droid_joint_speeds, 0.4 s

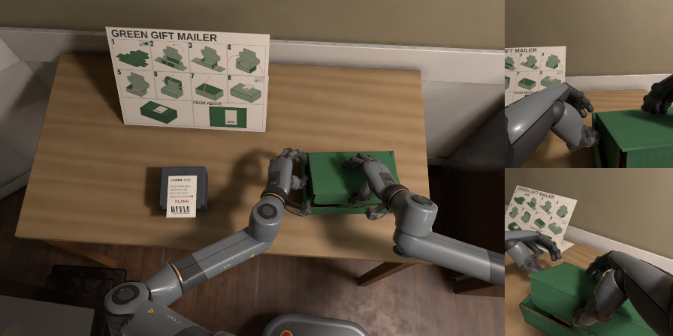R joints 44 50 -69 119 16 -50 92, 534 26 120, 6 44 -89, 98 14 14, 74, tips 16 -2 123, 27 89 124, 6 90 124, -17 93 120. L joints 19 67 -57 116 -21 -37 132, 565 153 99, 42 -52 -75, -90 -33 -27, 37, tips 16 -20 123, 26 -74 124, 6 -73 125, -13 -40 67. Torso joints 661. Base. Camera 145 216 1213, 34 5 -94, 12 -99 -2

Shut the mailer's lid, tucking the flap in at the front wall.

[-0.03, 0.00, 0.00, 0.00, -0.04, 0.02, 0.01, 0.41, 0.001, 0.004, 0.000, 0.000, -0.012, 0.001, 0.000, -0.004, 0.000, 0.000, 0.003, 0.000, 0.00, 0.00, 0.00, 0.00, 0.00, 0.00, 0.00, 0.50, 0.000, 0.000, 0.000, 0.000, 0.000, 0.000, 0.000, 0.000, 0.000, 0.000, 0.000, 0.000, 0.000, 0.000, 0.000, 0.000]
